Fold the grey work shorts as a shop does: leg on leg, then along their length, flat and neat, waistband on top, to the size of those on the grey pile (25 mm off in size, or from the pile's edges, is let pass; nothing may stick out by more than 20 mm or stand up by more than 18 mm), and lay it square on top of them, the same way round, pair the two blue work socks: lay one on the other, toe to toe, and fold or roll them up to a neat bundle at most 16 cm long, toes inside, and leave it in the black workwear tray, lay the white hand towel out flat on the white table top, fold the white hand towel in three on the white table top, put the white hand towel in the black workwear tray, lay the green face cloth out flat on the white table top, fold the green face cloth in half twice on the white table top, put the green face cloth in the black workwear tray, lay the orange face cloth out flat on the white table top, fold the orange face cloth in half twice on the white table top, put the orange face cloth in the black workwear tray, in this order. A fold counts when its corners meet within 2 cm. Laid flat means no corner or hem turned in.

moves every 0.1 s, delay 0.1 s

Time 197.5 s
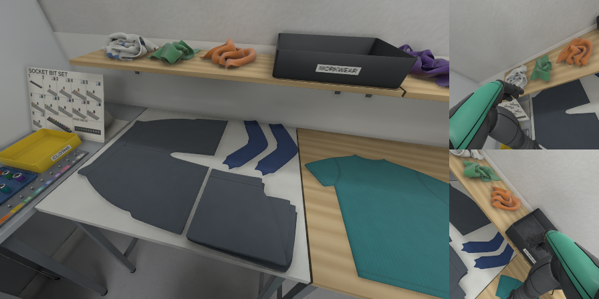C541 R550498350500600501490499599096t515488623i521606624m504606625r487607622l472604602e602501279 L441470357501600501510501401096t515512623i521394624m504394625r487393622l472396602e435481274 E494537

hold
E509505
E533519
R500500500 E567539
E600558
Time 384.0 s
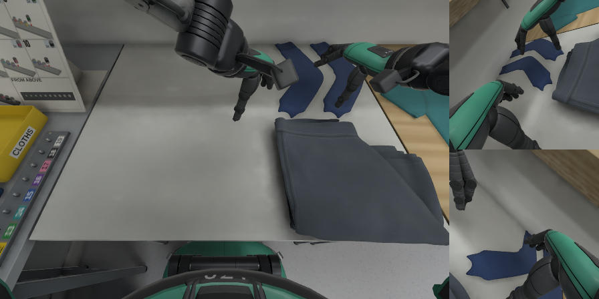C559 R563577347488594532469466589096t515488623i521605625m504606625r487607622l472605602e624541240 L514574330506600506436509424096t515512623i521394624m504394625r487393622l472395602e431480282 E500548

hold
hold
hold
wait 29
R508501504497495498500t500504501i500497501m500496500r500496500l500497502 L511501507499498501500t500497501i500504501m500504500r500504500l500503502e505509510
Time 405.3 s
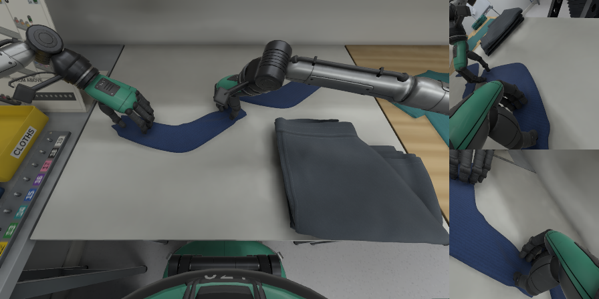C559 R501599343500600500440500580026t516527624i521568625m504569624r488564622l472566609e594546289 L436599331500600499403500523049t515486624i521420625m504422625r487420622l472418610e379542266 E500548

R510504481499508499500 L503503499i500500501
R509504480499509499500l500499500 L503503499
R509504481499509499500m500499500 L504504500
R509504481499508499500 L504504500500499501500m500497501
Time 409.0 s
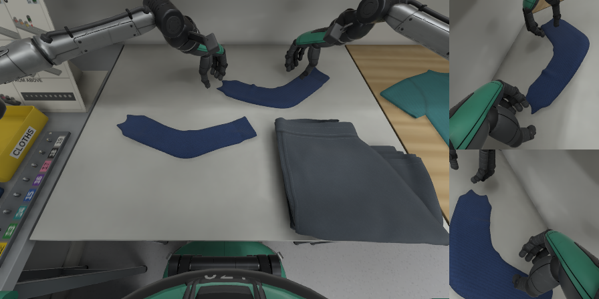C559 R555590378498600502438497579032t515523624i521570626m504570626r488571622l473573610e604542281 L491590368500600499437499422034t515478625i521429625m504429625r487429622l472426609e410540296 E500548

R535509527502496500500t500501500 L532508520501482500500t500496499m500501500r500501500e541499514
R533508524502497501500 L530508519501484500500t501493499i500503500m500502500e541501511
R520506514 L519505512501490500500t500501500i500500501m500501500
R507502505 Li500499500
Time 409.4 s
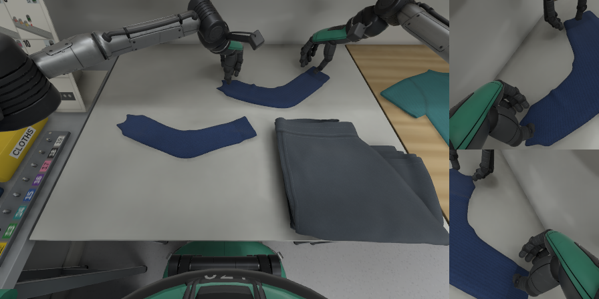C559 R570594389496600503434495575030t515524624i521569626m504569626r488570622l473572610e595544288 L505594376500600499459499409027t515473624i521431625m504430625r487430622l472428609e428540301 E500548

Li500499500
hold
hold
hold
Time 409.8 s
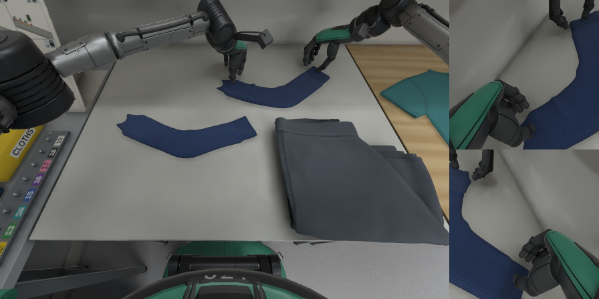C559 R572594390496600504434494575030t515524624i521569626m504569626r488570622l473572610e594544289 L507594377500600500462500407029t515475624i521431625m504431625r487430622l472428609e430540302 E500548

R501503499499500499500 L501503500500499500500
R501505498498501498500 L500506499500497500500
R500506498498502498500 L500508499501497501500
R500506498 L501507500501498501500
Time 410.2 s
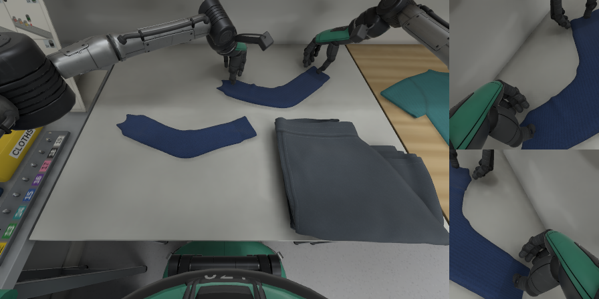C559 R572596390498600503434497575030t515524624i521569626m504569626r488570622l473572610e594544289 L507596377500600500464500407029t515475624i521431625m504431625r487430622l472428609e430541302 E500548

R501504499499501499500 L501504500500499500500
hold
hold
hold
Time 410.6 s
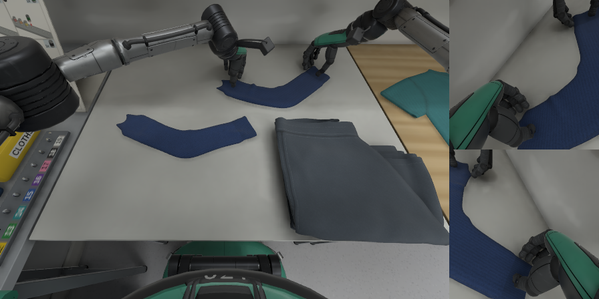C559 R572598390499600501435499576030t515524624i521569626m504569626r488570622l473572610e594545289 L507598377500600500466500406029t515475624i521431625m504431625r487430622l472428609e431542302 E500548

hold
hold
R499500499
hold
hold
R500499500
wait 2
R500501500 L500501499
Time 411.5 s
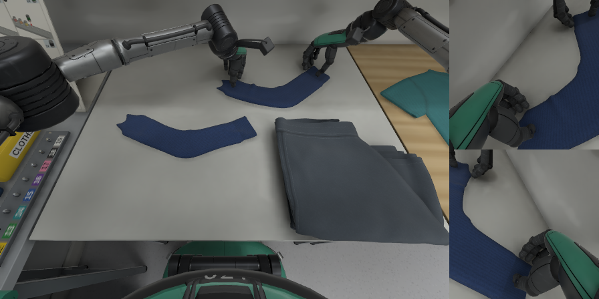C559 R572598389499600501435499576030t515524624i521569626m504569626r488570622l473572610e594545289 L507598377500600500466500406029t515475624i521431625m504431625r487430622l472428609e431542302 E500548

R500502500 L500503499
R500503499 L500503500
R500503499 L500503500
R500504500 L500503500
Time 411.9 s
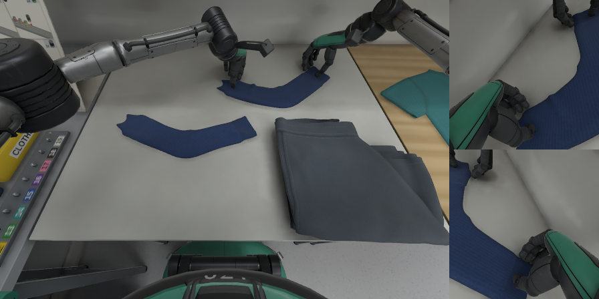C559 R572598389499600501435499576030t515524624i521569626m504569626r488570622l473572610e594545289 L507599377500600500466500406030t515476624i521431625m504431625r487430622l472428609e431542302 E500548

L500504500
R500504500
R500505500 L500504500
hold
Rt501502500i500497500m500498500r500498500l500498500 Lt501498500i500502500m500502500r500502500l500503500
Rt501504499i500497499m500498499r500493500l500493500 Lt501497500m500501500r500506500l500506500
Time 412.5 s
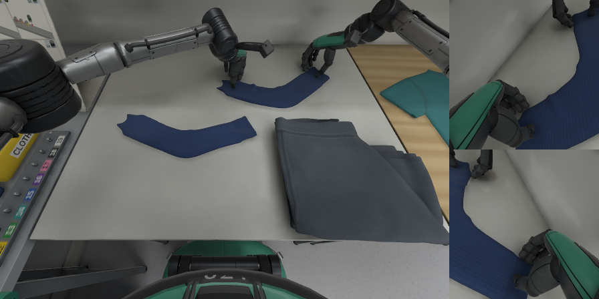C559 R572599390499600501435499576030t514524624i521569626m504569626r488570622l473572610e593545290 L507599377500600500466500406029t514475624i521431625m504431625r487430622l472428609e432543302 E500548

Rt502513497i499493498m500496498 Lt502490498i500505499m500502499
Rt502520495i499490497m500494498 L499505501t502482496i500509498m500504499l500504500
Rt502521494i499490497m500494498 Lt502479494i500511497m500506498r500502500l500502500
Rt503522491i500488496m500493498r500498500l500498500 Lt503477491i499514496m500508498r500502500l500502500
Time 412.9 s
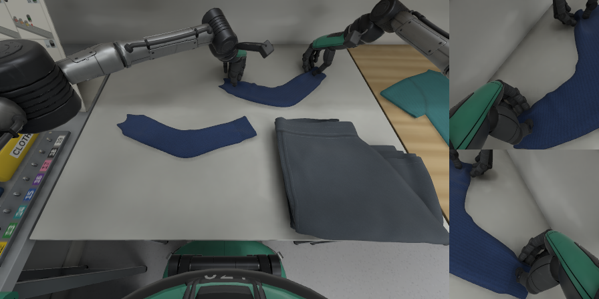C559 R572599390499600501435499576008t516539621i520560623m504564624r488563622l473565610e593546290 L507599377500600500466500406012t516463622i521437624m504434624r488436622l472434609e432543302 E500548

Rt502513495i500492498m500494499r500497500l500497500 Lt502486494r500503500l500503500
R501502499t501508497i500493499m500496500r500497500l500496500 Lt501494498i500506499m500503500r500504500l500504500
R500503500t500504499i500495499m500499500r500497500 Lt500498500i500505499
R500504500t500500501i500496500m500499501r500496500l500496500 Lt500501501i500503500m500500501r500503500l500503500
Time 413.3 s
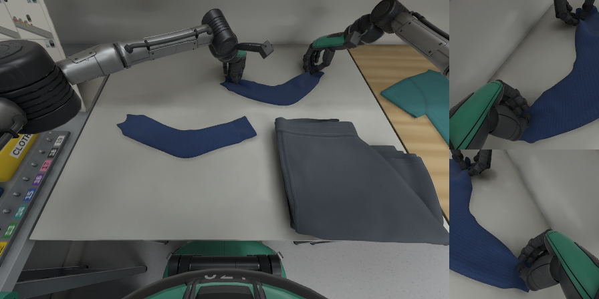C559 R572599390499600501436498576000t517543620i521559624m504559623r488560622l473562610e593546289 L507599378500600501466501406000t516456620i521441624m504440623r488440622l472438609e431543302 E500548

Rt499498501i500498500m500500501 L500504500t500504502i500502500m500500501r500503500l500503500
Rt499496502i500500501m500500501 Lt500505502i500501500
Rt499496502r500498500l500498500 L500505499t500505502i500500501m500499501
Rt499495502i500501501m500501501r500501500l500501500 Lt499505502i500499501r500499500l500499500
Rt499493503r500504500l500504500 Lt499506503i500498502m500501501r500497500l500497500
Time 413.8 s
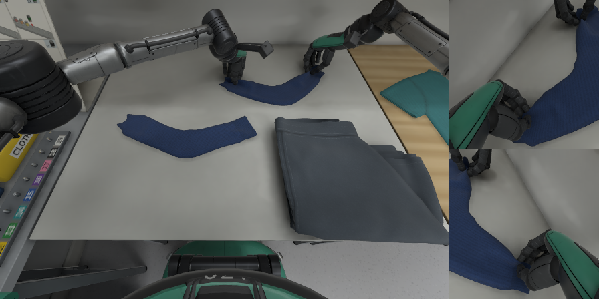C559 R572599390499600502436498576002t516541621i521558624m504559624r488556622l472558610e593546290 L507599378500600501466501406004t516460622i521441624m504440624r488443622l472441609e432543302 E500548

Rt500497501r500499500l500499500 Lt500503501i500499500m500500501r500501500l500501500
Rt500504499i500497499m500498499 L499505500t501494498i500503499m500503499
Rt501507498i500495498m500497499 L499505500t501487496i500507498m500504499r500504500l500504500
Rt501508498i500494498m500496499 Lt501487496i500508498m500504499
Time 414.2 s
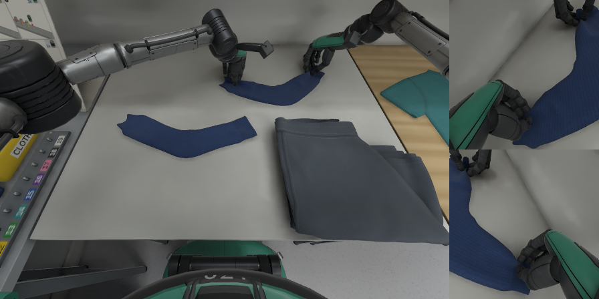C559 R572599390499600502436498576003t516540622i521558625m504559625r488556622l472558610e593546290 L507599378500600501466501406005t515461622i521441624m504441625r487443622l472441609e432543302 E500548

Rt502515494i500491497m500495499 Lt502481492i500511496m500505498
Rt503522489i499486495m500493497r500499500l500499500 Lt503476488i499515494m500507497r500501500l501501500
Rt504527485i499482493m501492496 Lt504472484i499518492m501508496r500501500
Rt504528484i499482492m501492496r500498500l500498500 Lm501508496r500502500l500501500
Rt504529484i499481492m501492496 Lt504471484i499519492l500501500
Rm500491496 Ll500501500
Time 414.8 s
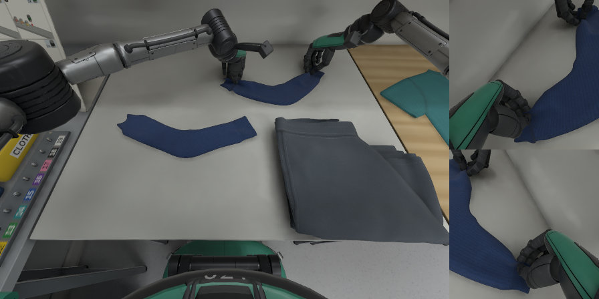C559 R572599390499600502436498576000t516544621i522557625m505556624r488554622l472556610e593546290 L507599378500600501466501406000t516455622i522442625m504444624r487446622l472444609e431543302 E500548

Rr500499500l500499500 L501504499m500508497l500501500
Ri497481492m500490496r500499500 Li497520492m500509497r500501500l500501500
Rt504528484l500499500 Lt504472483l500501500
Rr500499500 Lt504471483i499521491r500501500l500501500
Rt504528484r500499500l500499500 Lm501508496r500501500l500501500
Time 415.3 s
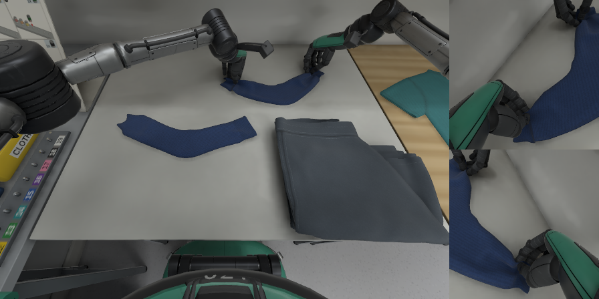C559 R572599390499600502436498576000t516545621i525555625m504556625r488552622l472554610e593546290 L507599377500600501466501406000t514455622i516442625m503446624r487448622l472445609e431543302 E500548

Rm501490495 Li504522491l500501500
Lr500501500
Rr500499500 Lt505471483l500501500
Rt504528484
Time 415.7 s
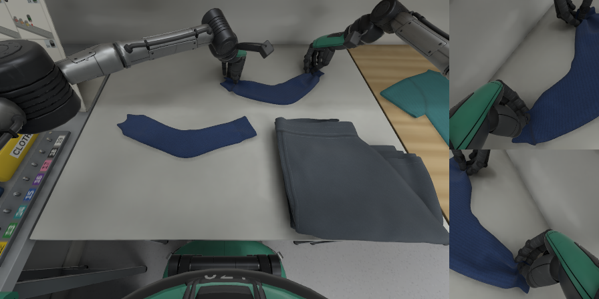C559 R572599390499600502436498576000t516545621i525555625m504556625r488552622l472553610e593546290 L507599377500600501466501406000t515454622i516442625m503446624r487449622l472447609e431543302 E500548

hold
hold
Lt505471483
hold
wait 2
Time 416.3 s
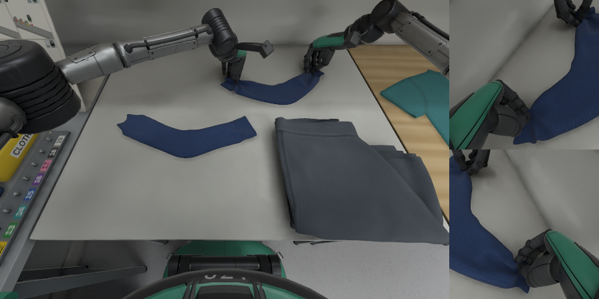C559 R572599390499600502436498576000t516545621i525555625m504556625r488551622l472553610e593546290 L507599377500600501466501406000t516453621i516442625m503447624r488449622l472447609e431543302 E500548

hold
hold
hold
Li504523490m501506497r500501500
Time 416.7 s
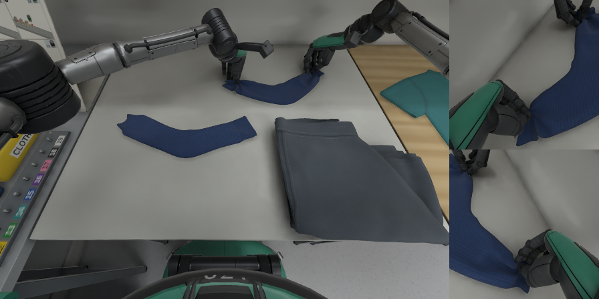C559 R572599390499600502436498576000t516545621i525555625m504556625r488551622l472553610e593546290 L507599377500600501466501406000t518452621i516441626m503449623r488449622l472447609e431543302 E500548

hold
hold
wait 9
R497495493501503501500 L493496499501501500500
R493485485502506502500 L487486497502502499500
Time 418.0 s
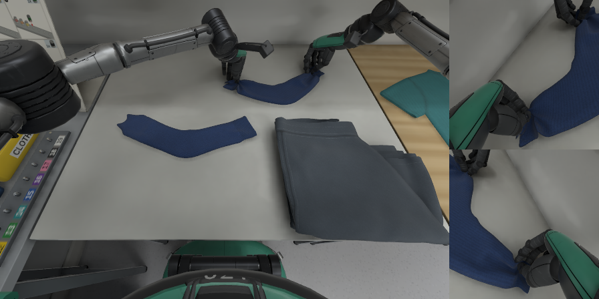C559 R572599390499600502436498577000t516545621i525555625m504556625r488551622l472553610e593546289 L507599377500600501466501406000t518452621i516441625m504449623r488450622l472447609e431543302 E500548

R491477482503507502500t504528484i494482492 L485477495503502498500
R489475481503507503500 L484475494504502498500
R485477481503506503500m500489495l500499500 L480478492504502498500
R480480482503504502500t506528484i500479491 L476480490504502499500e469490490
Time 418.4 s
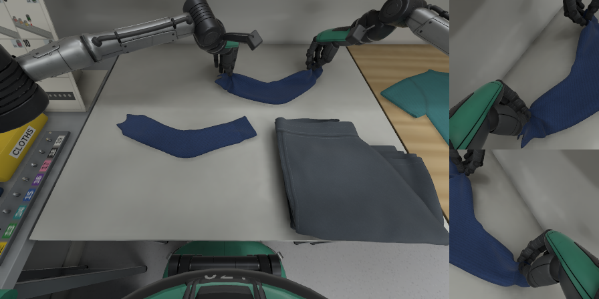C559 R567590382496600507445492583000t513546621i519557625m504557625r488551622l472553610e605544280 L500590375503600507463507407000t518452621i516441625m504449623r488450622l472447609e421540300 E500548

R478481483503503502500m501488495 L474481490503501499500
R478480483503504502500 L474480489503501498500
R478480482503504503500r500499500 L474480488504501498500
R477480482503504503500i503479490m502487494 L474480488504502498500
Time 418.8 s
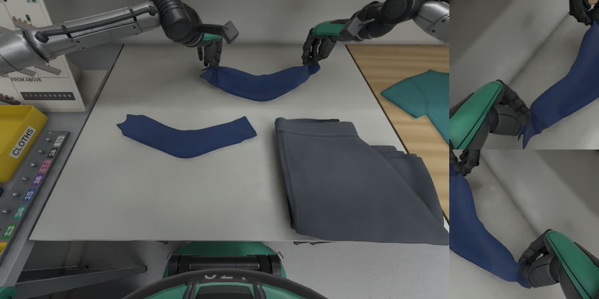C559 R558581374493599513450486586000t511546621i517557625m502557626r488551622l472552610e611541273 L489581371505599513462514409000t518452621i516441625m504449623r488450622l472447609e408537295 E500548

R478480482503504502500e506491493 L475481489503502498500
R478482482503503502500t508529483 L474481489503501498500
R476487484502502501500i500479490l501499500 L473486489
R475492485500502500500 L473492488
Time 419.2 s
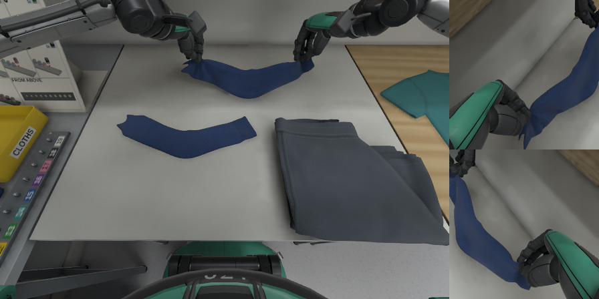C559 R548573367491598518455480587000t513546621i520556625m502556625r488550622l472552610e614538270 L478573366508598518460520410000t518452621i516441625m504449623r488450622l472447609e396535287 E500548

R474494485 L473494488500501500500
R474494485499501500500 L473495487e481494479
R473494485500501500500 L473495487
R473494485500501500500 L473494487
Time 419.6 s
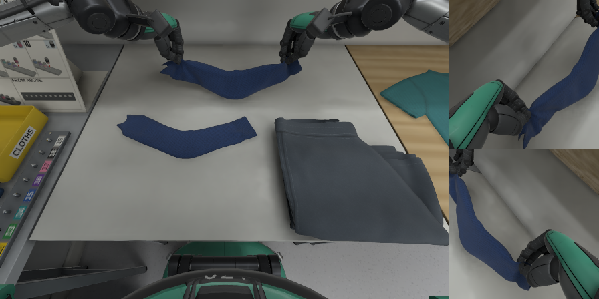C559 R537570361491598518457480588000t513546621i520556625m502556625r488550622l473551610e613538271 L466571361508598519460521411000t518452621i516441625m504449623r488450622l472447609e386533278 E500548

R474495485500502500500 L473494487499501500500
R474494485 L473494488
R474494485500501500500 L473494488
R475494484499501500500 L474494486
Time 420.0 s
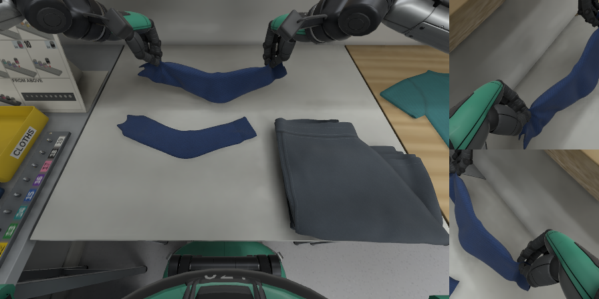C559 R525568354492598518459480589000t513546621i520556625m502556625r488550622l473551610e610538275 L454568355509598518459520411000t518452621i516441625m504449623r488450622l472447609e379532267 E500548

R480496479499501500500e496497506 L479497481
R486499473e500496501 L486500476
R490501471499501499500 L489500474499501501500
R490501470 L489500474
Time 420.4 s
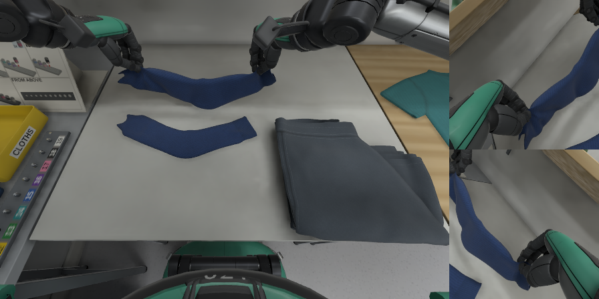C559 R517567344492598518460481590000t513546621i520556625m502556625r488550622l473551610e608537278 L446567346508598518459520411000t518452621i516441625m504449623r488450622l472447609e373531256 E500548

R489500471499501500500 L489500474498500500500
R489501471 L489501474
R489501471499501499500 L489501474
R489501471498501499500 L489501474499500501500
